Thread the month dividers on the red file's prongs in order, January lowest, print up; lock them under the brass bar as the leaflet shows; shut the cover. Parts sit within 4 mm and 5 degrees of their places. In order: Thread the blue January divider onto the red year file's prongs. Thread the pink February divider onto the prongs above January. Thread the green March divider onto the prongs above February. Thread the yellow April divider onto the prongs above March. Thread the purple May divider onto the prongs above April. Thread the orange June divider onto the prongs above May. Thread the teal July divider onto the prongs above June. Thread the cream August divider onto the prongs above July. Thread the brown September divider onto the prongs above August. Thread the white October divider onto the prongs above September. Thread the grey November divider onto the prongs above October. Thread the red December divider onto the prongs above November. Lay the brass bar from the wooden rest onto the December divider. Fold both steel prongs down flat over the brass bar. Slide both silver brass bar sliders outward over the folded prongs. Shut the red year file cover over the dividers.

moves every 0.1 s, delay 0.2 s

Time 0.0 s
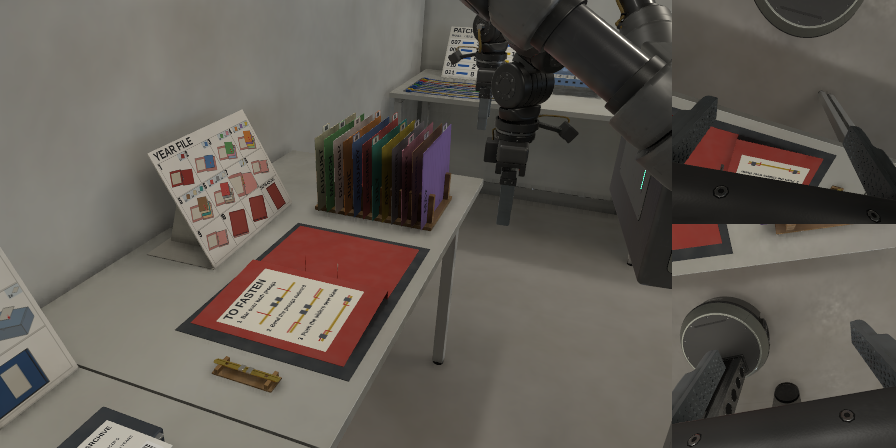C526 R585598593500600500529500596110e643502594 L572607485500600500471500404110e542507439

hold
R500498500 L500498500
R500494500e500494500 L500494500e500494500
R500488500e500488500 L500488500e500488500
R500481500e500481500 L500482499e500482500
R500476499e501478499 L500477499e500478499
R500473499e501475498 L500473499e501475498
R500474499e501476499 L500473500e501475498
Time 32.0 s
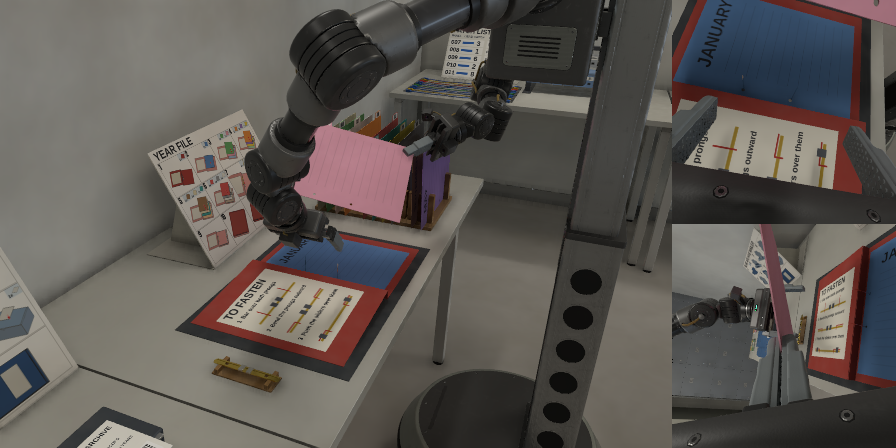C526 R537612568418520446488586550000e608594668 L487640518528571565592500461110e499537449

R501560496488511493500e516516464
R501559496488511494500e514515462
R500556496489510494500
R500536497493506496500
R501515499
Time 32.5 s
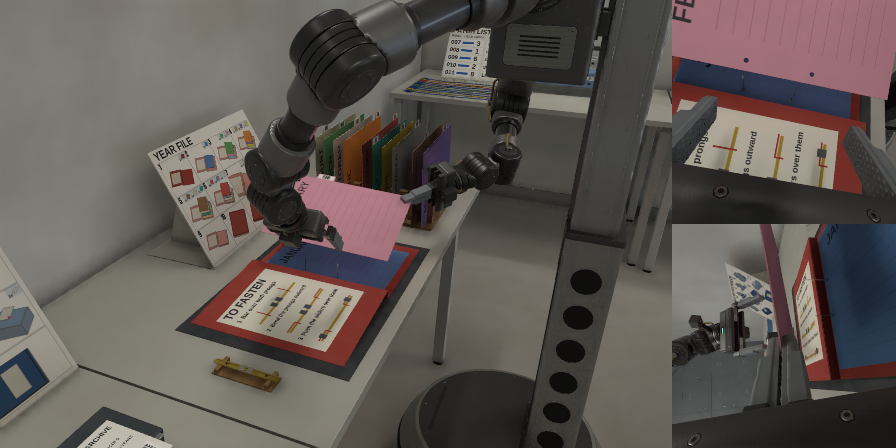C526 R537641565411520458507595530000e616603650 L487641518528571565592500461110e498537449

hold
hold
hold
hold
hold
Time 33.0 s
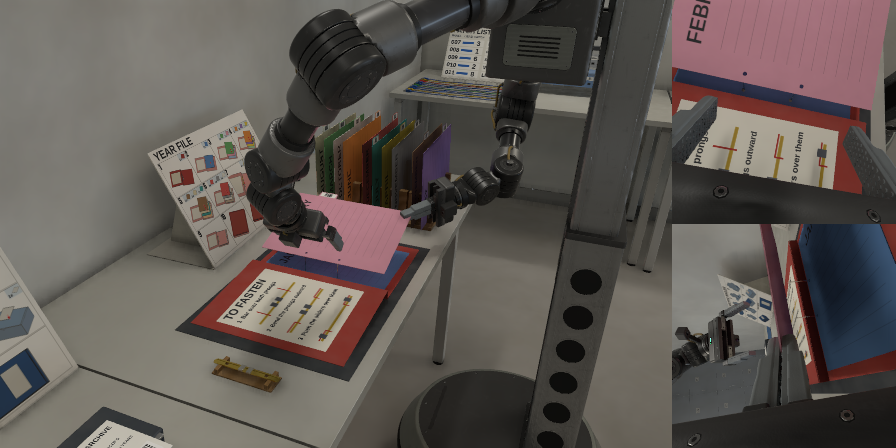C526 R537648565411521461511596526000e619605643 L487640518528571565592500461110e498537449

hold
R500500500
hold
hold
R499502501
R498505501500501501500
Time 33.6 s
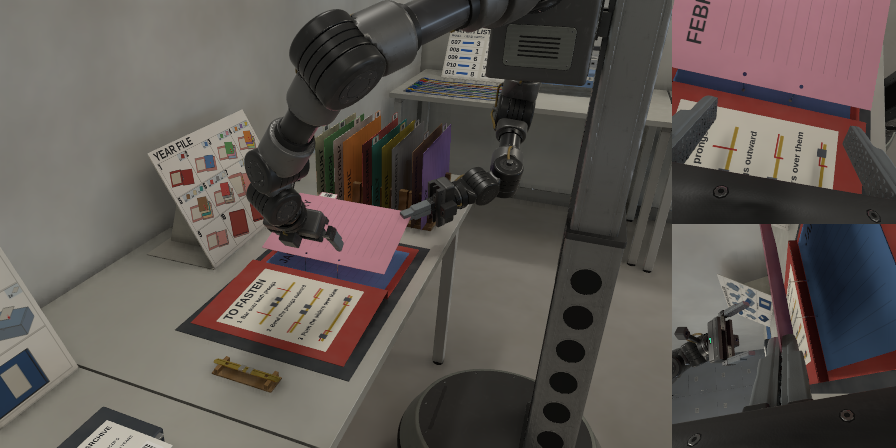C526 R537648564411521461511596526000e619605643 L487640518528571565592500461110e498537449

R498507501
R500508500
R500511501
R500513501
R500514500
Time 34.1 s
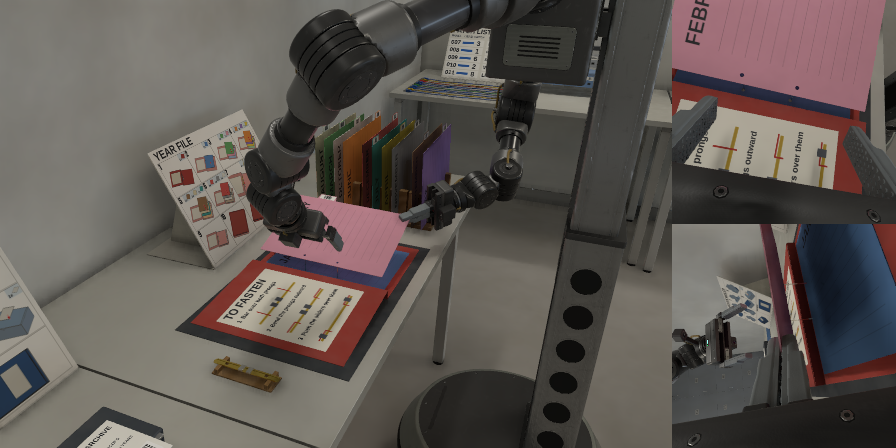C526 R537650565410520461511596526000e619605642 L487641518528571565592500461110e498537449

R500516500
R500517500
R500517501
R500510500
R500504500
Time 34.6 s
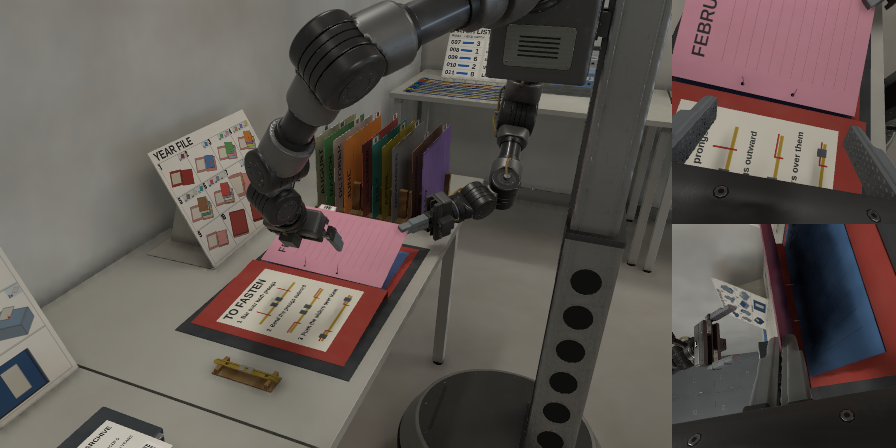C526 R536658565410520461511596526000e619606637 L487641518528571565592500461110e498537449

hold
hold
hold
R500500500500500500532
hold
hold
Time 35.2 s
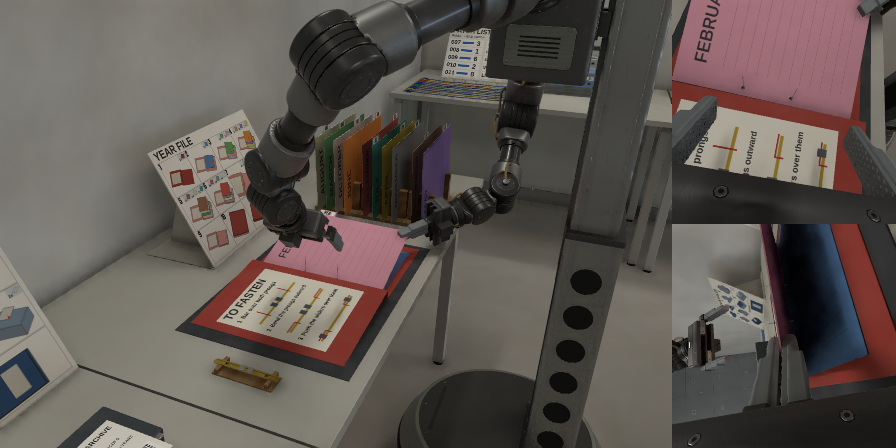C526 R536660565410521461511596526000e619607635 L487640518528571565592500461110e498537449

hold
hold
hold
R501502500503500498500e495499503
R500507500510500495500
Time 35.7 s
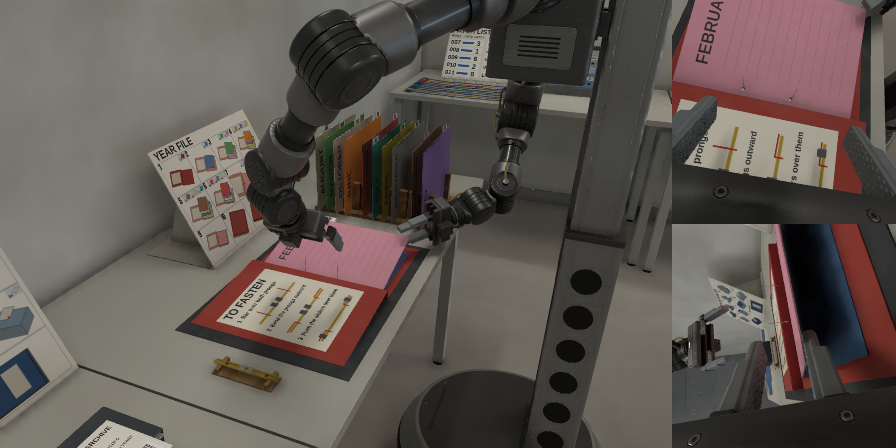C526 R536660565410521461511596526032e619607635 L487641518528571565592500461110e498537449

R500510500515500493500
R501512502517500492500
R502512503517500492500
R503511506517500493500
R503508507516500493500
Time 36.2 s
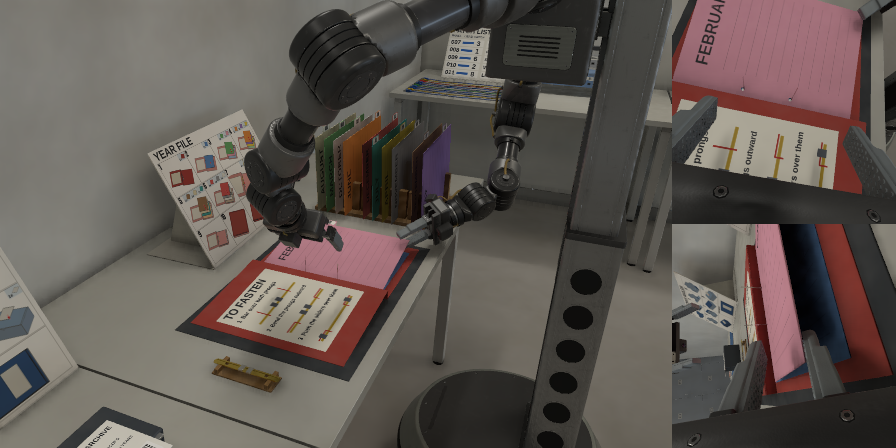C526 R537665565413536467519588544032e617606636 L487641518528571565592500461110e498537449

R503505508516500493500
R503503508515500493500e494499501
R503503506515500493500
R502503505515500493500
R502503504515500493500
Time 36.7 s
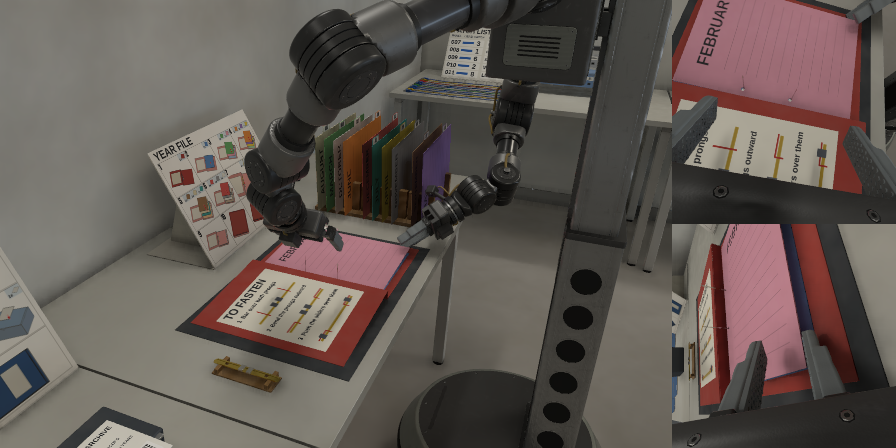C526 R538668569418553479528570566032e616606637 L487640518528571565592500461110e498537449

R502502504512500495500
R502501503507500497500
hold
hold
hold
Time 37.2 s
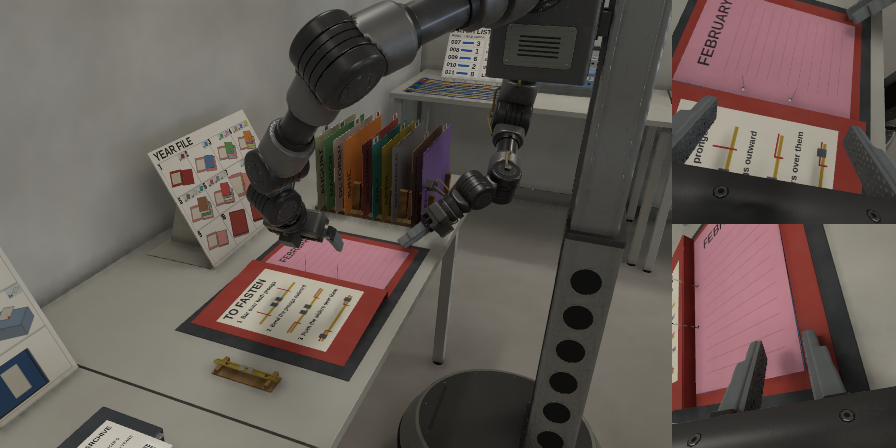C526 R539669571423563490533553578032e614606634 L487641518528571565592500461110e498537449

R506477500499494503482
R513454500497488505500e502493540
R517440503497484507500e501489552
R517441504497484507500e500487548
R516441505498483508500e501485546
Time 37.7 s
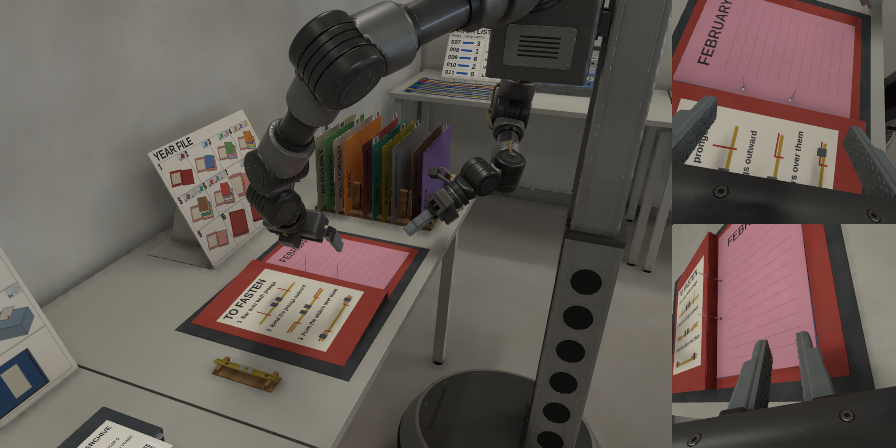C526 R541660570422560483525555580023e615605641 L487641518528571565592500461110e498537449

R515440505498483508500e500482545
R513441509499483509500e498479546
R510441514500483509500e495474548
R506444523502483510500e490466554
R501449530504483510500e485456559
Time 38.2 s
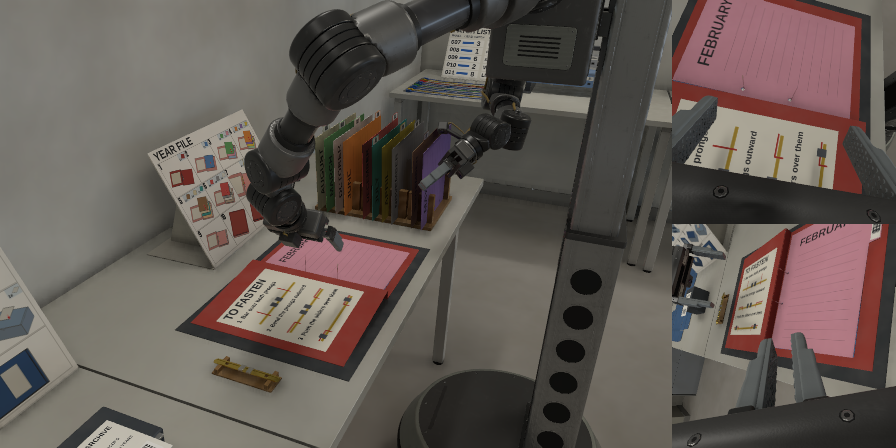C526 R550629574424549457493559580014e614597663 L487641518528571565592500461110e498537449

R495457539506483510500e482443564
R489464545508483510500e482431565
R484474551509484509500e486423560
R483482554509485508500e493422551
R483490556510486507500
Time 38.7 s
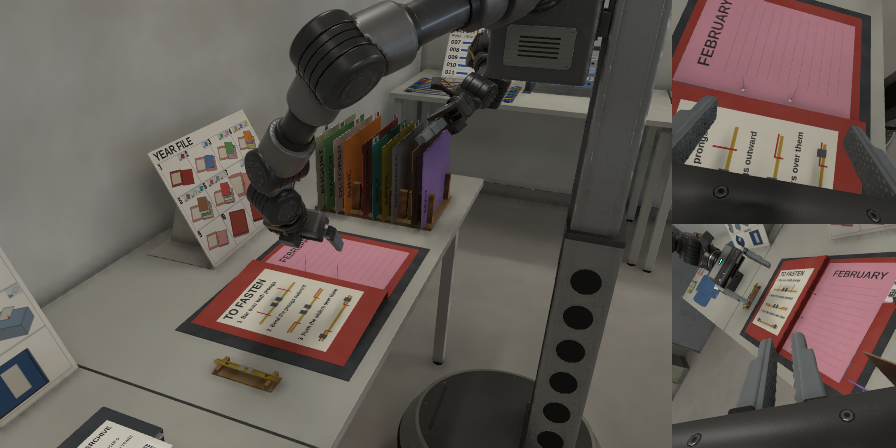C526 R548608589430542442464549579014e607575692 L487640518528571565592500461110e498538448

R482495557510486506500
R482500558510487504500
R483503558511487503500
R485506558511487502500
R486507558511487501500e502468508
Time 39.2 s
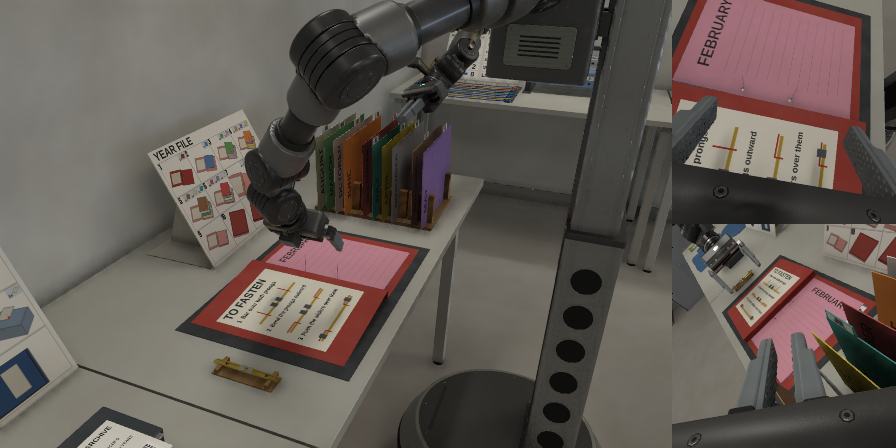C526 R538603618440545433439529574014e608542710 L487640518528571565592500461110e498537449

R486508559510488501500e498474505
R486508559510488500500e494479503
R486508558510488500500e489483501
R486506558510489499500e484484500
R486504558510489499500e480484499
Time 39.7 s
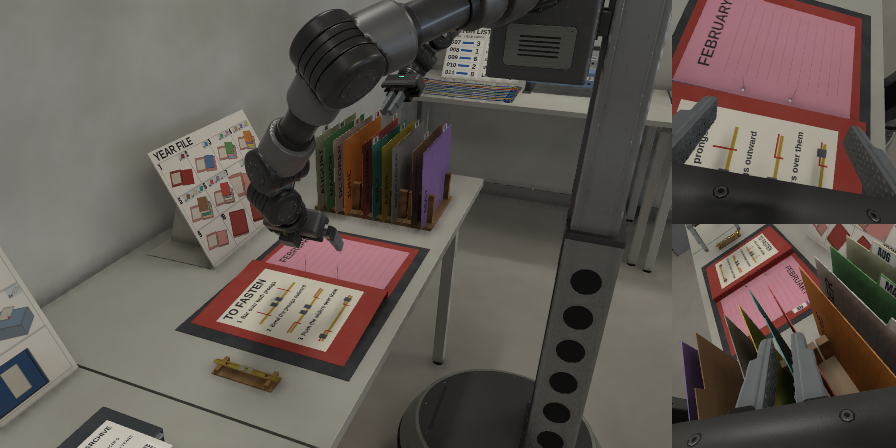C526 R531607647454555431424516563014e609528714 L487640518528571565592500461110e498537449

R486503558510489499500
R486503558510489499500
R486504559510489498500
R486505559510489498500
R487505555509490498500e461501487
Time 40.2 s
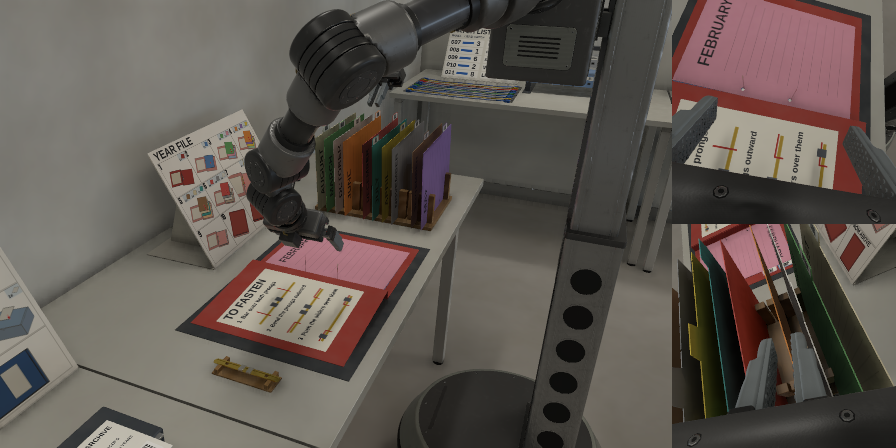C526 R524609676468567433413507549014e600521713 L487640518528571565592500461110e498538448

R491504536506493499500e473505489
hold
R500501501502499500500
hold
hold
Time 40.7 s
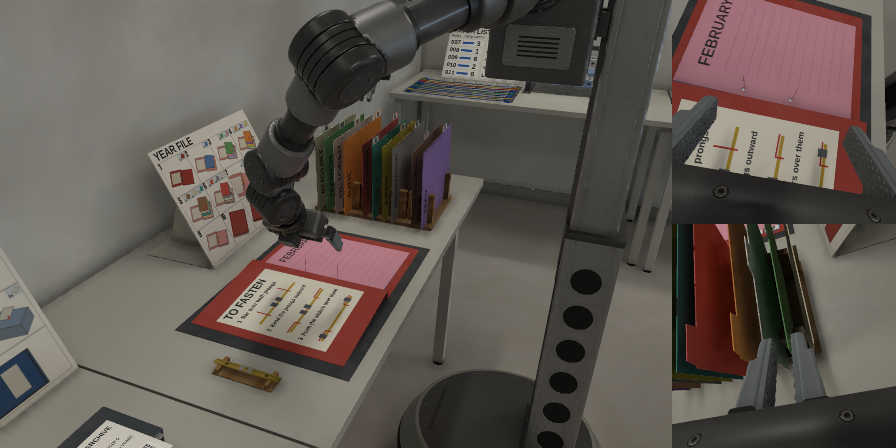C526 R519610694477574436408505539014e586520708 L487641518528571565592500461110e498537448

hold
hold
hold
R500501500
hold
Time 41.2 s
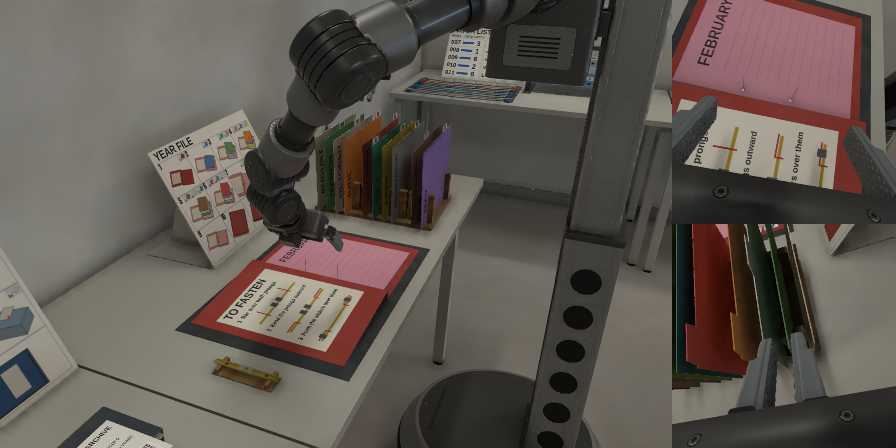C526 R519610694477574437408504539014e586520709 L487641518528571565592500461110e498538448

hold
hold
R497517493
R495533486
R495541483
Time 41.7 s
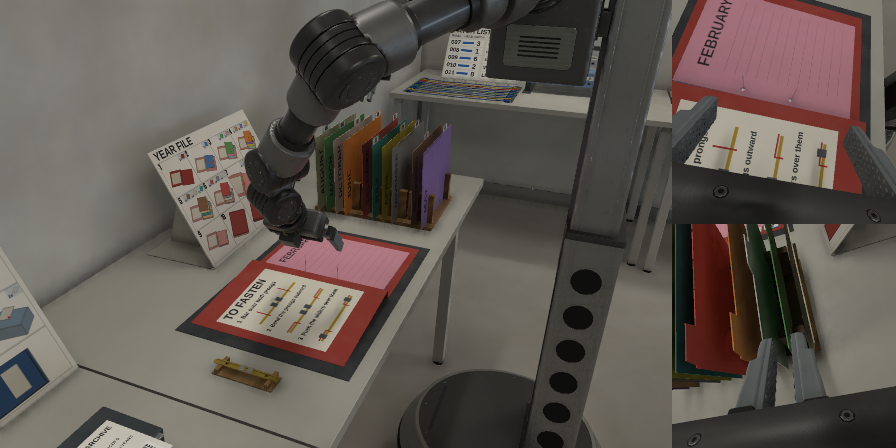C526 R519610694476574437408504540014e586520708 L487640518528571565592500461110e498538448

R495533487500500500500
R497519493
hold
R501500500500500500500
hold
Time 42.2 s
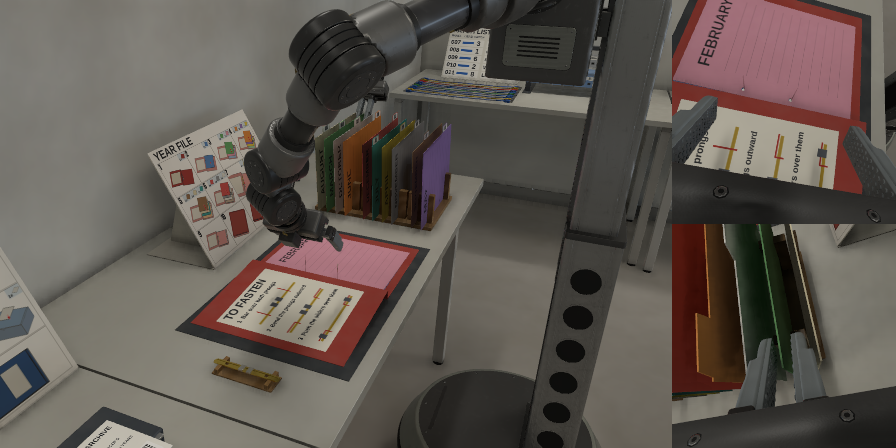C526 R517625688477574437408505539014e581531705 L487641518528571565592500461110e498537448

hold
R500500500500500500486
hold
R500500500
hold
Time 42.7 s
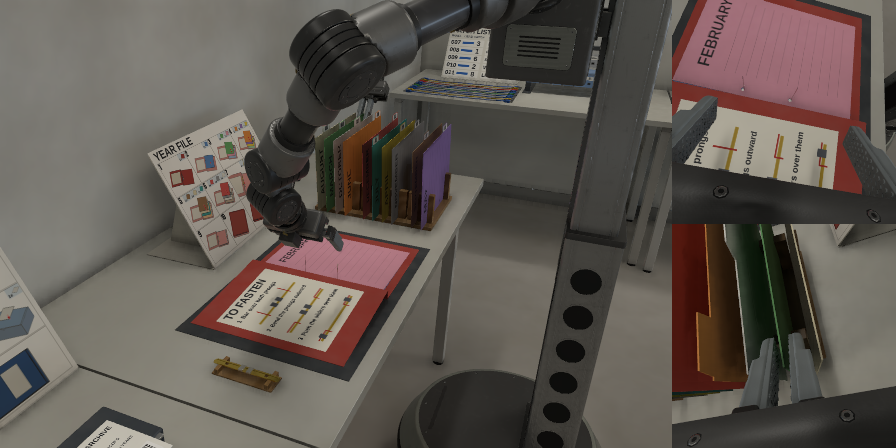C526 R517625688477574437408505539003e581531705 L487641518528571565592500461110e498537448

R498490495499500501500
R495472485498500502500
R490458473495500503500
R484458462492500504500
R479464455489501505500
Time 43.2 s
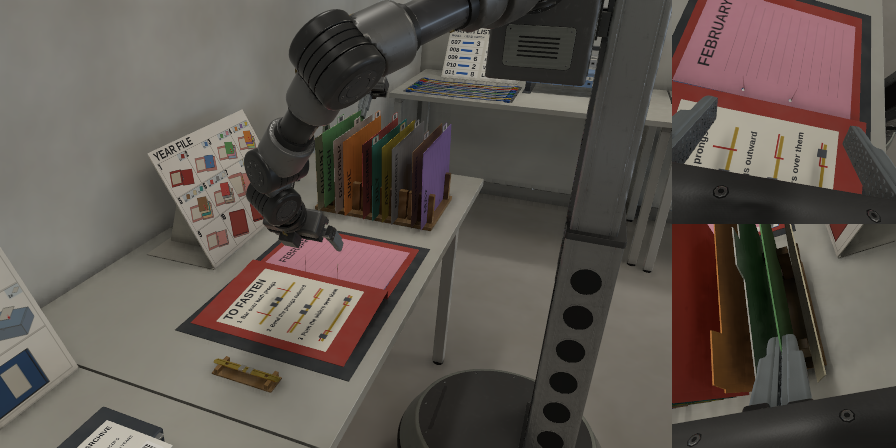C526 R516619684476573436408504539000e583528706 L487641518528571565592500461110e498538448

R476468451487502505500
R475470451486502504500e498506498
R474472451486503504500e496507496
R473476450487505503500e492513495
R472480449486507501500
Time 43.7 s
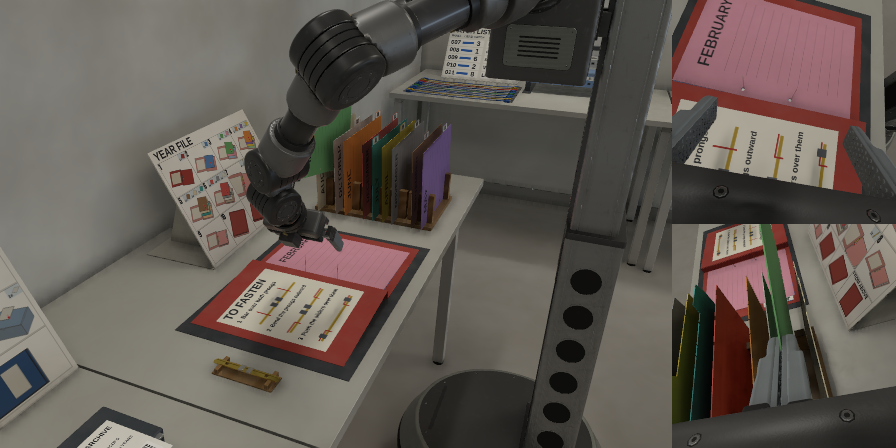C526 R505601662469557424409505541000e586526707 L487640518528571565592500461110e498537448

R471484448486509499500
R472488449485511497500
R478494450485513495500
R486499451486514493500
R496503451487515493500e502529490
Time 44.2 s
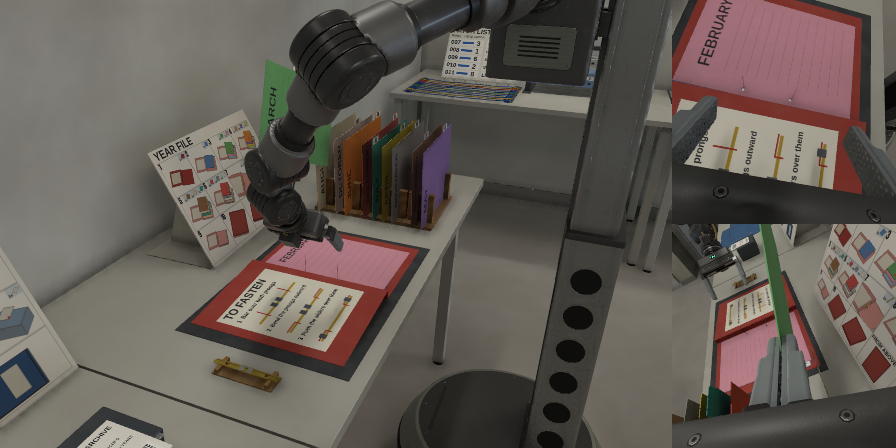C526 R492593636458540418416517551000e581535703 L487641518528571565592500461110e498537448

R506506450487515493500
R516509450487514492500
R522511450488514491500
R526511450488514491500
R527510451488514491500e512537483
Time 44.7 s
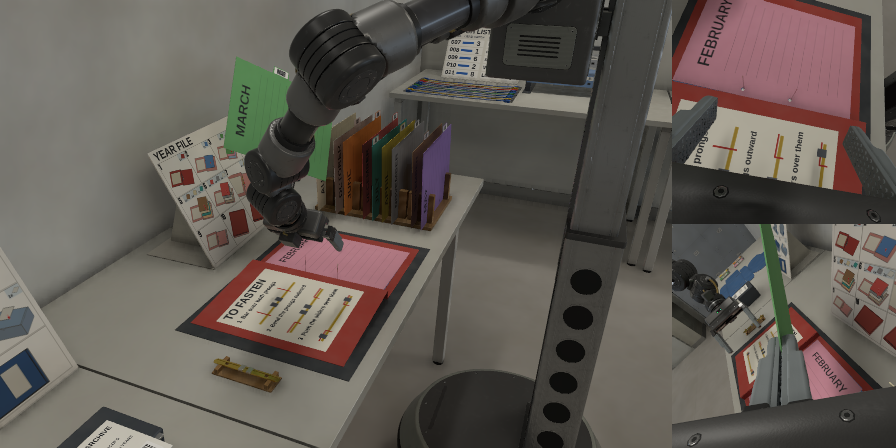C526 R494595612443529423434540564000e583551698 L487641518528571565592500461110e498537449

R528509451488514491500e510538479
R527509452488514491500
R526510453488514491500
R526512456488514491500
R527515458487513491500
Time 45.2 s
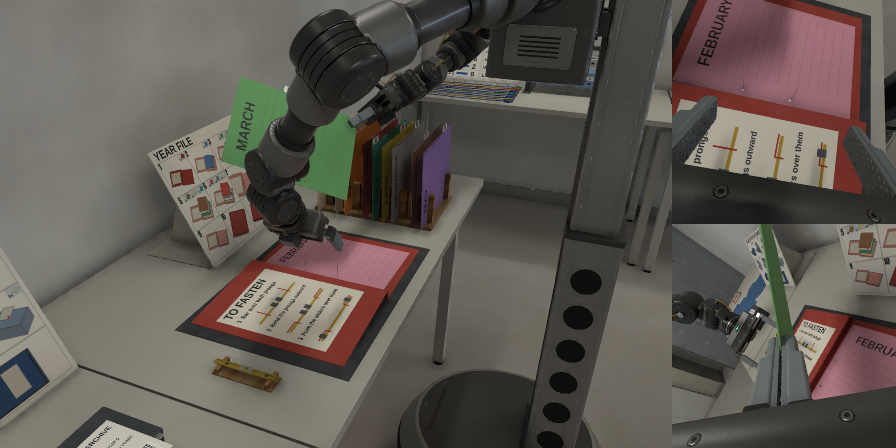C526 R507600589430526434459562567000e588569689 L487641518528571565592500461110e498537449

R527519462487513491500e525545454
R527525465486513491500e530541452
R527532470486513492500
R526539476486512493500
R525545484486511494500
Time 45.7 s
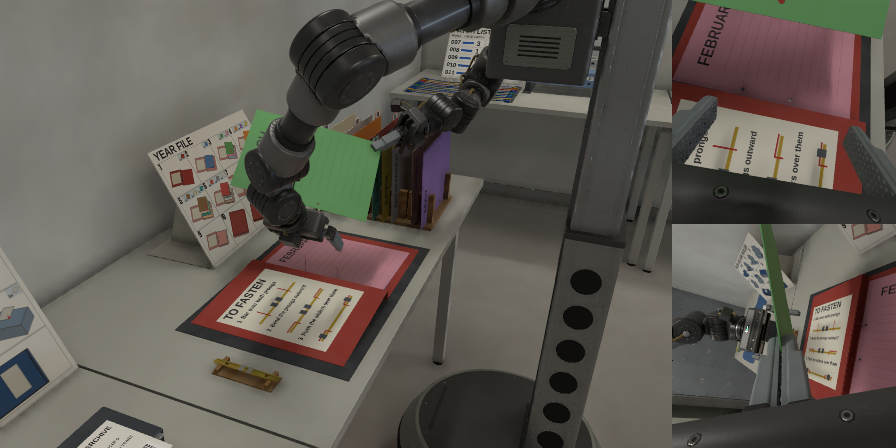C526 R520610570420525446486581557000e600592668 L487640518528571565592500461110e498537449

R523550491485511495500e534517468
R522554496485510495500e530513471
R520554500486510495500e526510472
R520555502487509495500e525508471
R517543503490507497500e518506477
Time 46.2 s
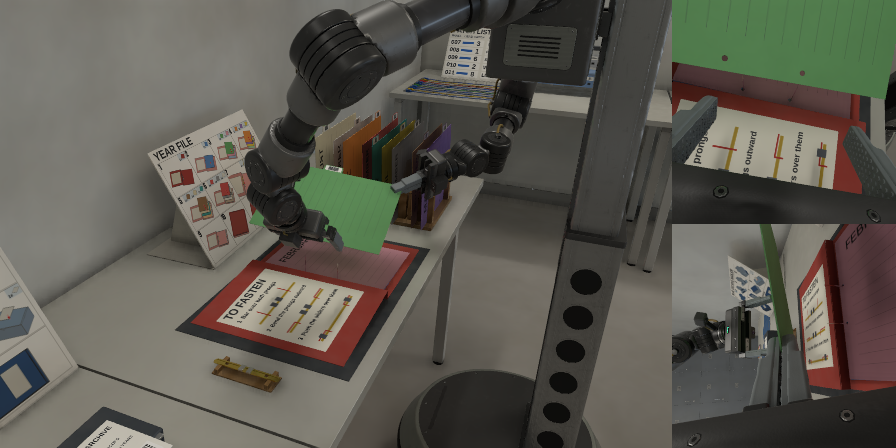C526 R532634564413522456504593537000e618603650 L487640518528571565592500461110e498537449

R510523502
hold
hold
hold
R500500500
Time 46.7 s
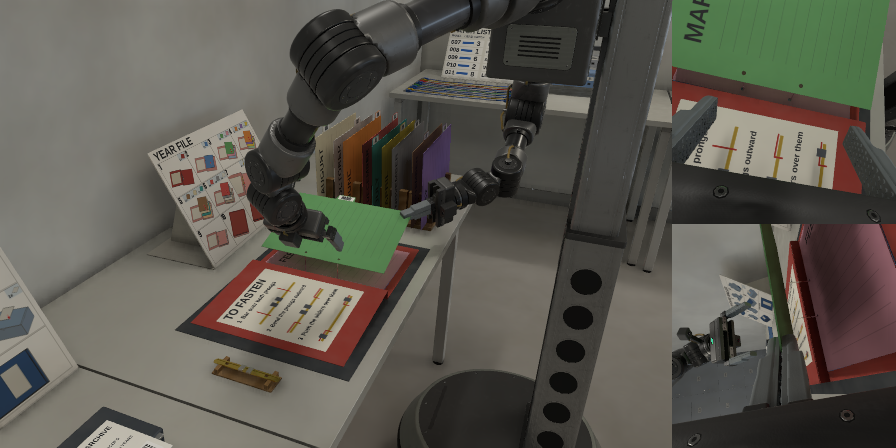C526 R537648565410520460510596525000e625606641 L487640518528571565592500461110e498537449

R500502500
R499505501500501500500
R499508502
R499509501
R500510501
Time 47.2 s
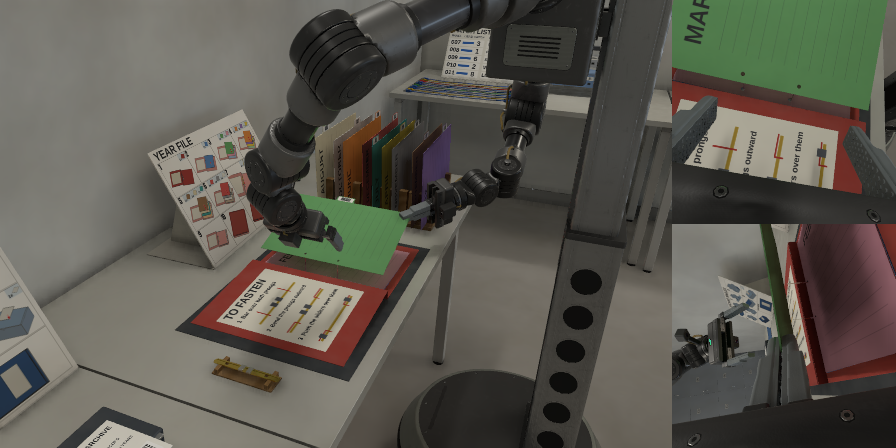C526 R537649565410521461511596525000e625606641 L487640518528571565592500461110e498537449

R500512500
R500514500
R500515500
R500516500
R500516500
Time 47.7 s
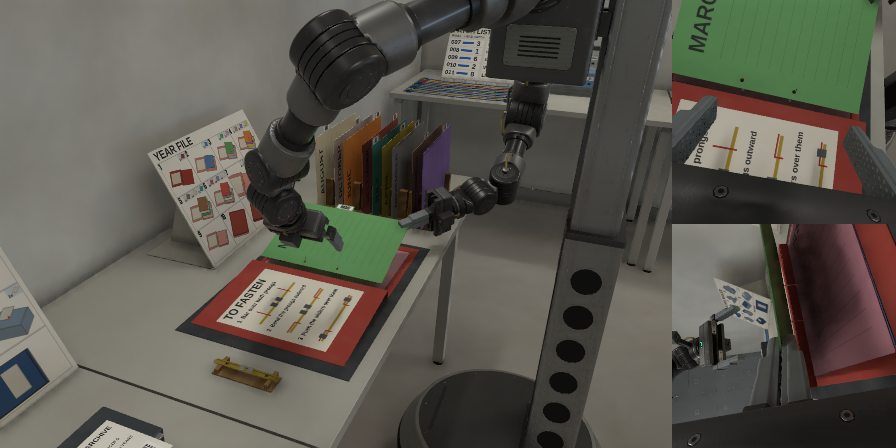C526 R536654565410520461511596525000e625606638 L487640518528571565592500461110e498537449

R500513500
hold
R500502501
hold
hold
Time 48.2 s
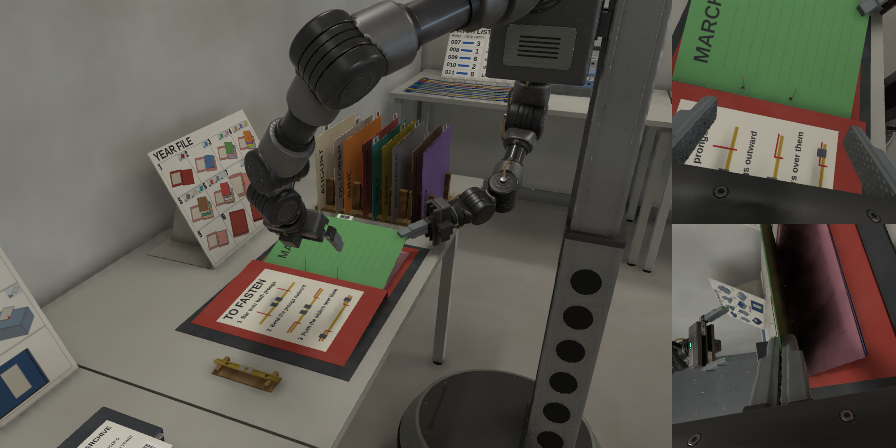C526 R536661565410520461511596525000e624607634 L487640518528571565592500461110e498537449

hold
hold
R501499500
hold
hold
hold
R500500500500500500532
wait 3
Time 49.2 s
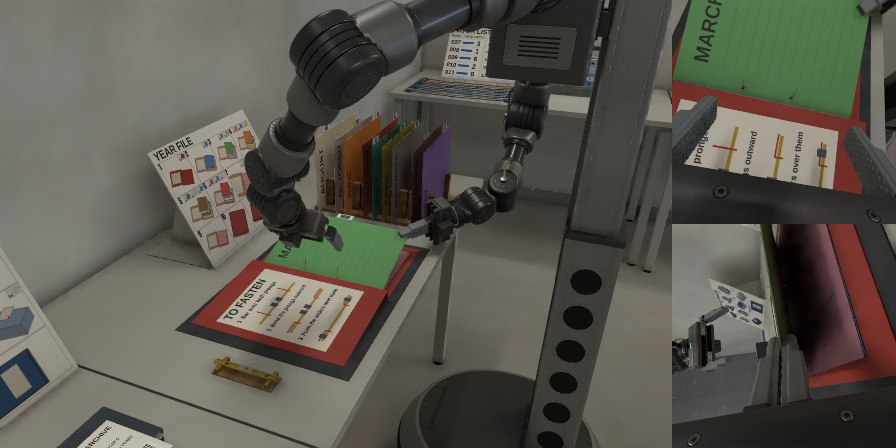C526 R537661565410521461511596525003e625607634 L487641518528571565592500461110e498537449

hold
hold
R500500500501500500500
R500504499506500497500
R500508499513500494500
R500511500517500493500e494499503
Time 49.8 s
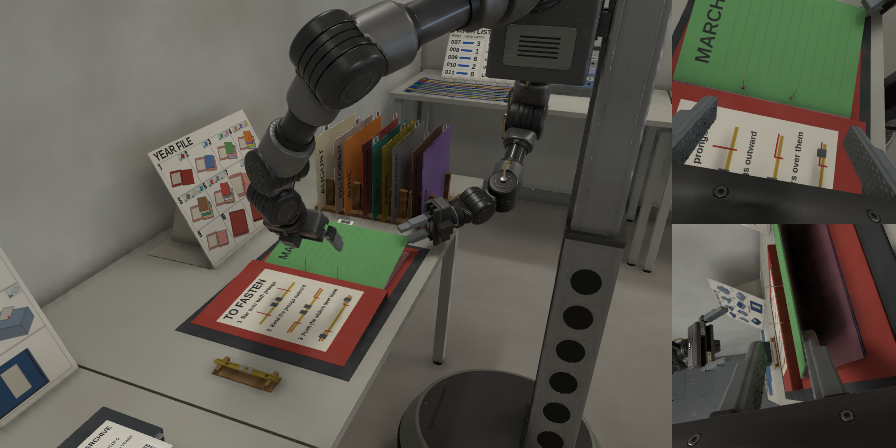C526 R536661565410521462511596526032e625607634 L487640518528571565592500461110e498537449

R501511503518500492500e493499503
R502510505517500492500
R503509506516500492500
R503506507516500493500
R503503507515500493500
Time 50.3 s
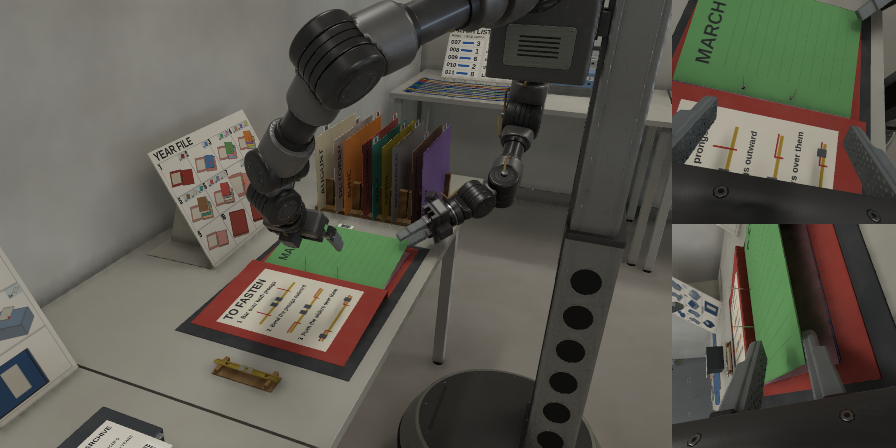C526 R537666566414542470522583552032e622607635 L487641518528571565592500461110e498537449

R503503506515500493500
R503505505515500493500
R503504505515500493500
R502503505515500494500e494501491
R501501504510500496500
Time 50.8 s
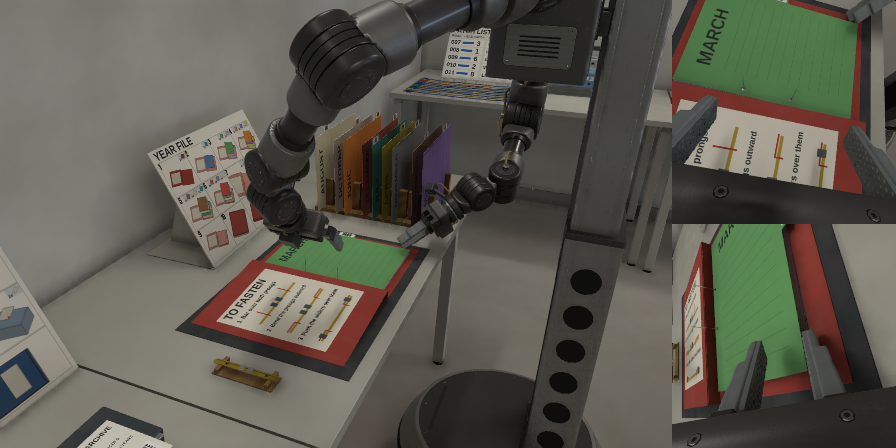C526 R538668570420558483530563571032e622607633 L487641518528571565592500461110e498537449

hold
hold
hold
R506479499502494504482
R512457498504488508500
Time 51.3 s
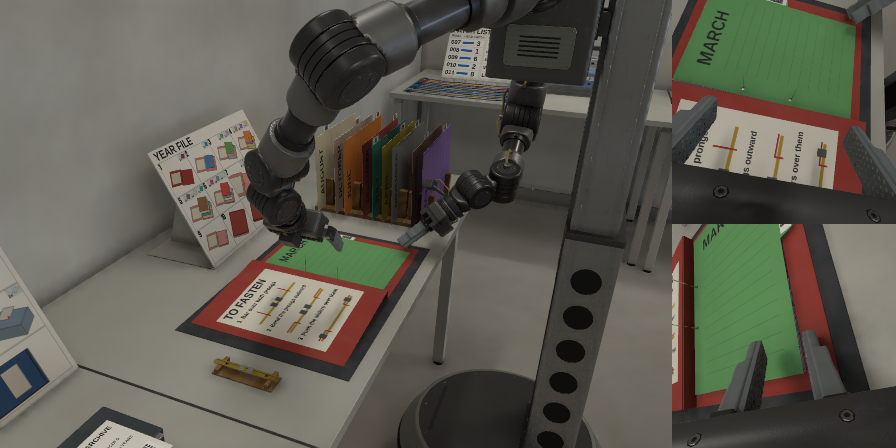C526 R539669571423563490533553578032e620607631 L487641518528571565592500461110e498537449

R517443500505484511500e508494538
R516442502504483511500e505492539
R515442504504482511500e503489542
R514442506504482510500e502487543
R512444510505482509500e497483547
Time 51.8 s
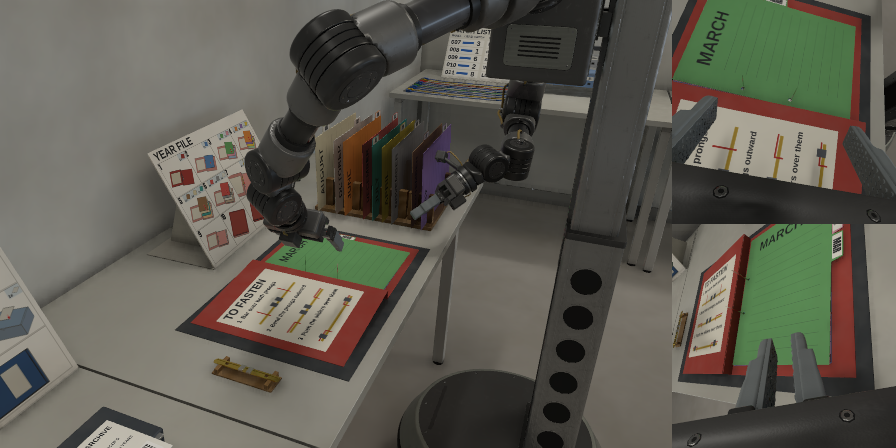C526 R545647571419553476508551586014e623605644 L487640518528571565592500461110e498538449

R510447513505482508500e493479550
R507451519505481508500
R504456525505481507500
R501462531506480506500
R499467536507480505500
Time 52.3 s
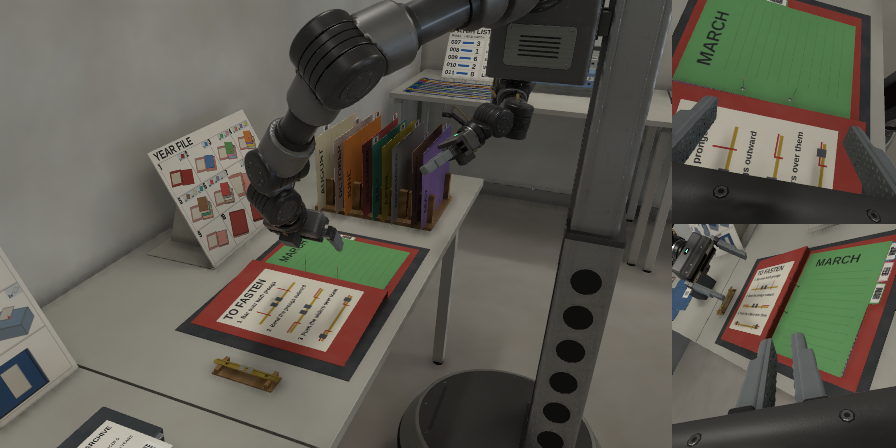C526 R550621577423545455474543587014e621596666 L487640518528571565592500461110e498537449

R497474543509481504500
R497480548509481502500e480421562
R498488553510482501500e489419554
R498494557510483501500e501424543
R499499559510484500500
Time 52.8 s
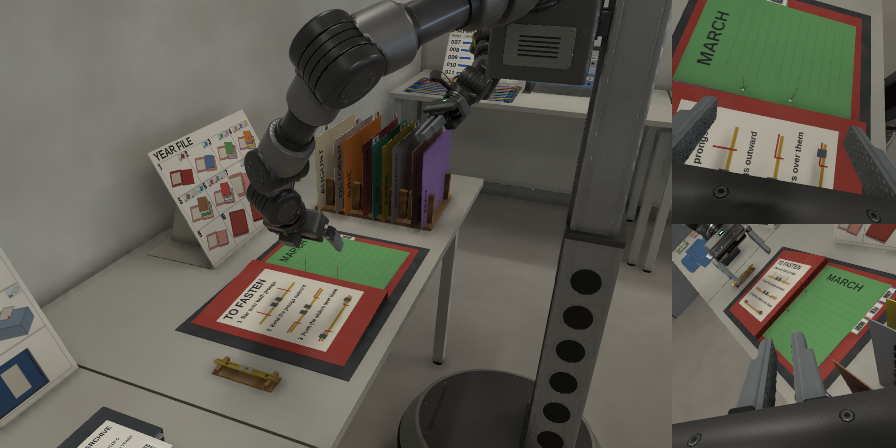C526 R549607597436547439445528579014e611568698 L487641518528571565592500461110e498537449

R501501560510485499500
R503504559510486499500
R503505560509486499500
R504505560508487499500
R506504560508488498500e514471506
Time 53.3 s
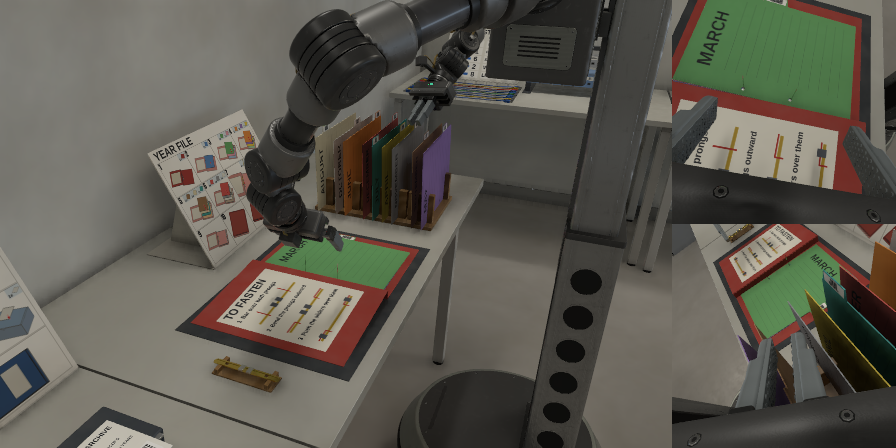C526 R548607625452557433427515566014e616538713 L487640518528571565592500461110e498538448

R508504560509489498500
R509504559508489499500
R511504560508489499500
R513503559508489498500
R514502559508490498500
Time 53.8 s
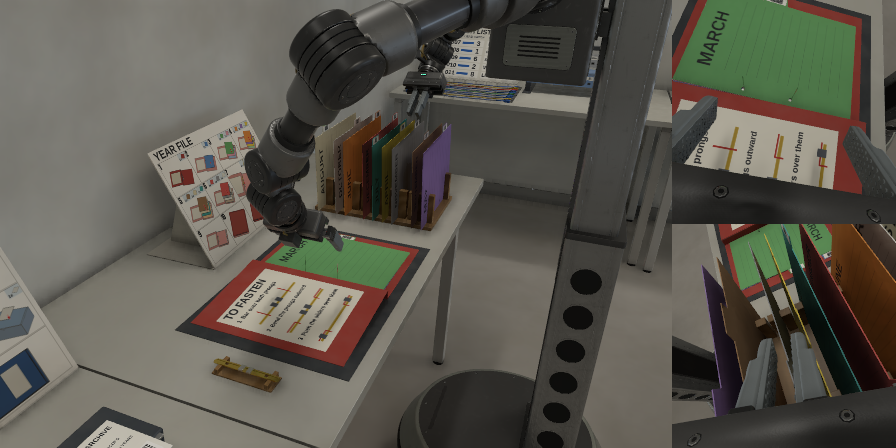C526 R551609654466567434415508552014e623525716 L487641518528571565592500461110e498537449

R514501555507491499500
R510501537504494499500
R505500516502497499500
hold
R500500500
